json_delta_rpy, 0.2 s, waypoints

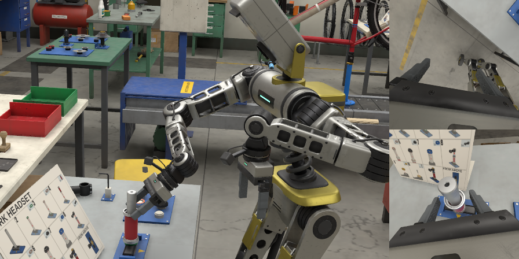R 528 29 867, 76 -1 -64, -1 -100 0, 70. L 300 380 1032, 0 0 -100, 0 -100 0, 110. Base. Camera 856 1611 1662, -29 -90 -31, -96 29 5

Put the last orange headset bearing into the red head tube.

{"right": {"position": {"x": -24.5, "y": -1.8, "z": 7.0}, "rotation": {"roll": 0.0, "pitch": -0.1, "yaw": 0.0}}, "left": {"position": {"x": 0.0, "y": 0.0, "z": 0.1}}, "base": {"forward": 0.0, "left": -0.1, "turn_left": 0.0}}
